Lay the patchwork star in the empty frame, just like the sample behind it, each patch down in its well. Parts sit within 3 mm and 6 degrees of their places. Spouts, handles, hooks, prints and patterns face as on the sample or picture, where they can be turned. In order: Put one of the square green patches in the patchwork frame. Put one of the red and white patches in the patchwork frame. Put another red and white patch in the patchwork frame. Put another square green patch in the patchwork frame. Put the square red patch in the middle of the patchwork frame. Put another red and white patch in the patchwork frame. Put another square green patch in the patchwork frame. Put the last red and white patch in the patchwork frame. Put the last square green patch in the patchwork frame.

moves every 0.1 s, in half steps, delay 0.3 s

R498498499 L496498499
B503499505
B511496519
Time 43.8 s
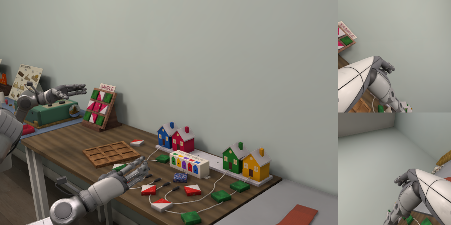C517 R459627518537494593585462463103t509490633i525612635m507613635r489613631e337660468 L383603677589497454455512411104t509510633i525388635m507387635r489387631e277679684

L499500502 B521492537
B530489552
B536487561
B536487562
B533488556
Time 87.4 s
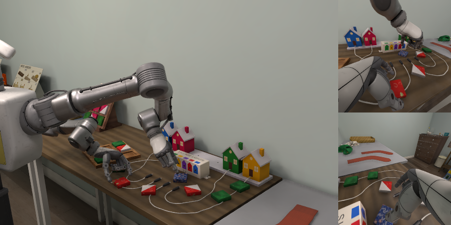C517 R501669601553585503500503400051t511505634i517597636m507547580r489544571e478572562 L438679609534579448419497442051t511495634i517402635m507453580r489457571e344646687

R524528458500488493500
R513526478
R504520491499498497500
R499510497
hold
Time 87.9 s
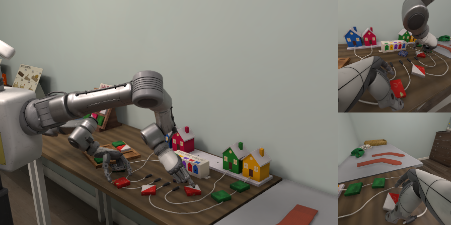C517 R511677586558580511515503401051t511505634i517597636m507547580r489544571e476575551 L438679609534579449419497442051t511495634i517402635m507453580r489457571e344646687

hold
hold
hold
hold
R497496501 L497498501
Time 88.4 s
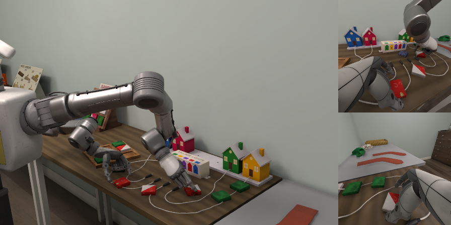C517 R512679585559580511516502401051t511505634i517597636m507547580r489544571e476575552 L438679609534579448419497442051t511495634i517402635m507453580r489457571e344646687

hold
R497496501
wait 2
L496510499500498500500t500499500i499504500e502498501
L496520499t501495500i500508500e503494502
L497524501t501492500i500510500e503492502
L498520499t502490500i500510500e505490503
L498512499t502489500i500506500e507484505
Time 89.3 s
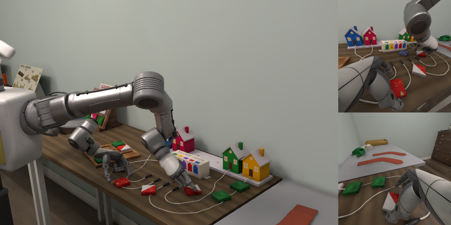C517 R512679586559580511516502401051t511505634i517597636m507547580r489544571e476575552 L438681609534579449419497441048t511494634i516407635m507453580r489457571e344646687

L497506501t502491500i500505500e508482506
L497500501t499502500i500501500e505488503
Lt499498500i500507500m500500499r500500499e502496501
Lt500492499i501512499m500500496r500500497
Lt500487498i501514498
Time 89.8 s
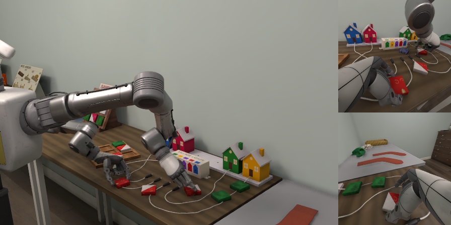C517 R511679586559580511516502401051t511505634i517597636m507547580r489544571e476575552 L438684609534579449419497441034t513484634i516415635m507453580r489457571e345642688

Lt500487498m500500497r500500497
Lt501485498i502515498m500500497r500500497
Lt501485498m500500497r500500497
Lt500485498i501515498m500500497r500499497
Lt501485498m500500497r500499497
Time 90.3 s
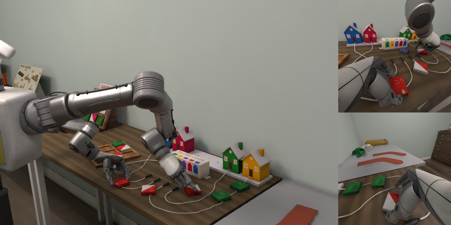C517 R512679586559580511516502401051t511505634i517597636m507547580r489544571e476575552 L438684609534579449419497441033t513484634i516418635m507453575r489456567e345642688

L498490499t501485498m500500497r500499497e508486503
L497480501t501485498m500500497r500499497e513470509
L493466510500494500500t501485498m500499497e514454515
L489458519500488500500t501485498r500499499e514444519
L486458534500480500500t501485498m500499499r500499499e513432524
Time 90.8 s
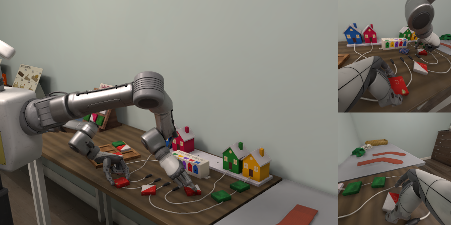C517 R512679586559580511516502401051t511505634i517597636m507547580r489544571e476575552 L438683609534579449419497441033t513484634i516417635m507453570r489455562e346640689

L480464547500474500500t501485498e509430526
L476468559500468500500t501485498e498454523
L475474563500464500500t501485498
L475480568500460500500t501485498
L475484568502460501500t501485498
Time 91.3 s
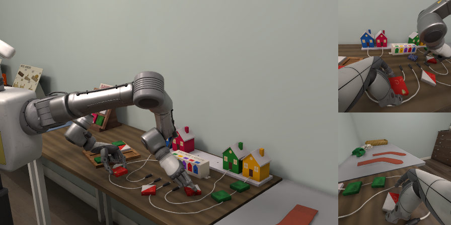C517 R512679586559580511516502401051t511505634i517597636m507547580r489544571e476575552 L435673620544578456432497427033t513484634i516417635m507452568r489454560e348624696

L475488568502460501500t501485498e490494510
L475490568502460501500t501485498e499466512
L475492568500460500500t501485498e508444510
L475494568502460501500t501485498e512436508
L476496566502460501500t501485498e513440502
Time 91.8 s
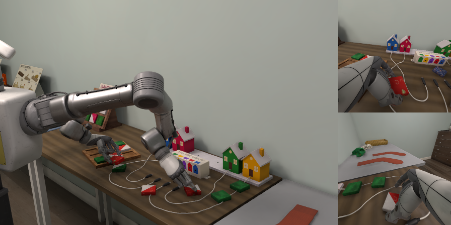C517 R512679586559580511516502401051t511505634i517597636m507547580r489544571e476575552 L429669639556578474462497407033t513484634i516417635m507452568r489454560e345621700

L476498566502460501500t501485498e513440499
L475500568501460503500t501485498e511442498
L475500568501462503500t501485498e509444497
L477504569500460500500t500485498e507458497
L478504567500460500500t500485498e506464495
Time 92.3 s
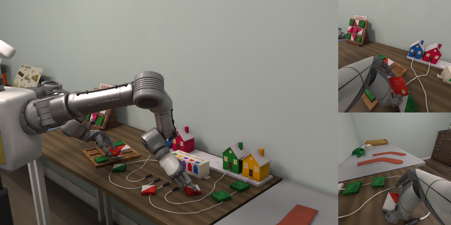C517 R512679586559580511516502401051t511505634i517597636m507547580r489544571e476575552 L423669658562578496497497400033t513484634i516417635m507452568r489454560e347605702

L478506567501460503500t500485498e504476498
L479508566501462503500t500485498e497496505
L479514561502464501500t500485498e498506503
L480518554500468500500t500485498e506494499
L483520542500474500500t500485498e507496497
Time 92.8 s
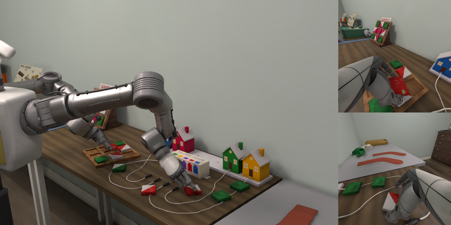C517 R512679586559580511516502401051t511505634i517597636m507547580r489544571e476575552 L418670677559579517532496405033t513484634i516418635m507452568r489454560e347597702

L487520532502480501500t500485498e502514497
L491520520502488501500t500485498e501520498
L495520511500494500500t500485498
L496512502t500485498
Lt500485498
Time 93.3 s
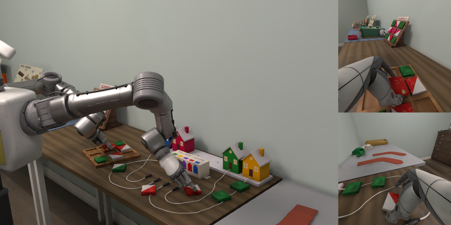C517 R512679586559580511516502401051t511505634i517597636m507547580r489544571e476575552 L414676688554579530552497415033t513484634i516418635m507452568r489454560e347599702

Lt500485498
Lt500485498
L498498499t500485498
L500498500t500485498
L501500498t500485498
L502504497500502500500t500485498
L502510497t500485498
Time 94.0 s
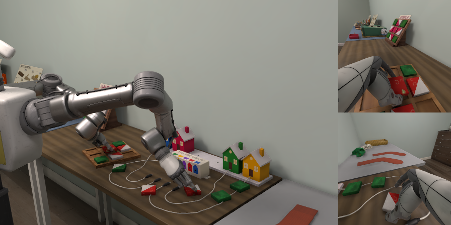C517 R512679586559580511516502401051t511505634i517597636m507547580r489544571e476575552 L414678688554579530553497415033t513484634i516418635m507452568r489454560e347600702

L501512498t500485498
L498512499t500485498
L497508498t500485498
L497504498t500485498
Lt500486498
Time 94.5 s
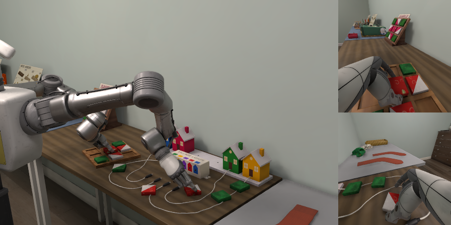C517 R512679586559580511516502401051t511505634i517597636m507547580r489544571e476575552 L415680688554579530552497415033t513484634i516418635m507452568r489454560e348602701

Lt500486498
L497502501t500486498
Lt500486498
R497500501t500499500i500499500 Lt499489499i501511498
R497510501t500502500i499495500 L498500499t500496500i500503500
R497518501t501506500i499492500 Lt500501500i500499500
R498522499t502509500i500490500 L497500501
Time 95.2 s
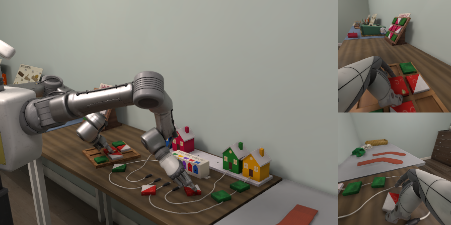C517 R511679586559580511516502401051t511505634i517597636m507547580r489544571e476575553 L415681688554579530552497415034t513485634i516418635m507452568r489454560e348602701

R498520499t501509500i500490500 L496500502i500499500
R496512499t501509500i500495500e504512508 Lt500501500i500499500
R497504501t501508500i500495500e502510497 Lt500502500i500497500
Rt499500499e501506498 L497498501t500502500i500496500
Rt500504499i501490499m500500497r500500498 L497496501t500502500
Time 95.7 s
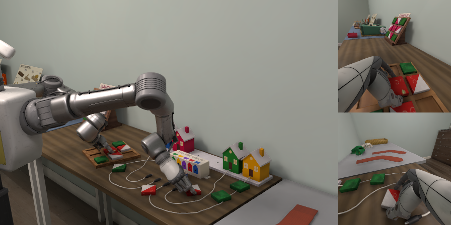C517 R511684586559580511516502401034t513515634i516585636m507547580r489544571e478578556 L415681688554579530552497415037t512487634i516416635m507452568r489454560e348602701

Rt500510499i501485498r500500497 L497492501t500502500
Rt500511499m500500496r500500497 L498486499
Rt501515498i501484497m500500497r500500497 L498478499m500500501r500500501
Rt501515498m500500497r500500497 L498474499t500499500i500499500m500501506r500502505
Rt501515498m500500497r500500497 L497482501t501497500r500501506
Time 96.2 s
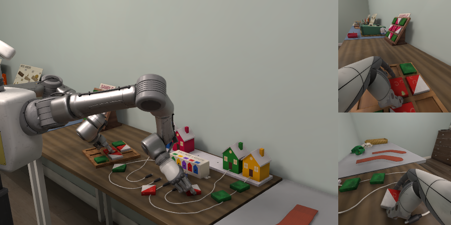C517 R511684586559580511516502401033t513515634i516582635m507547577r489544568e478578556 L415680689554579530552497415041t512489634i516413635m507452568r489454560e347601702

Rt501515498m500500497r500501497 Lm500500507r500501506
Rt501514498m500500497r500501497 Lm500500506r500501506
Rt501514498m500500497r500501497 Lm500500505
R498496499t501515498m500500497 L497496498r500501503
R497488498t501515498m500501497r500501498 L497488498
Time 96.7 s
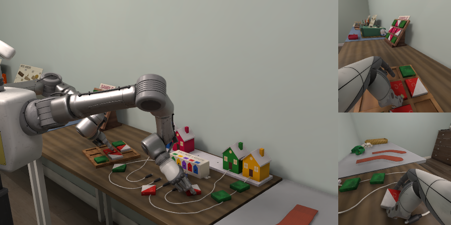C517 R511684586559580511516502401032t513516634i516582635m507547572r489545563e478578556 L415677689554579530552497415038t512487634i516412635m507453577r489456568e347599702

R496478499t501514499 L494480501m500500501
R490466508t501514499m500501499r500502499 L483474507
R480456518501498498500t501515498 L468468514
R465454537501496498500t501516498i502486498 L450466523
R451458553500496500500t501516498 L435468530e463444525
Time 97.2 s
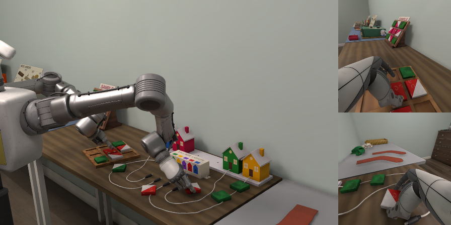C517 R511681586559580511516502401034t513515634i516582635m507548568r489546560e477577553 L414673689554579530552497415038t513486634i516412635m507453580r489457571e346596703

R438464569500496500500t501515498 L421472540e449440531
R430470576500494500500t501515498 L413474544
R427476581500494500500t501515498 L408478545
R426480582500494500500t501515498 L408478545
R423484583500494500500t501515498e509508606 L406480544
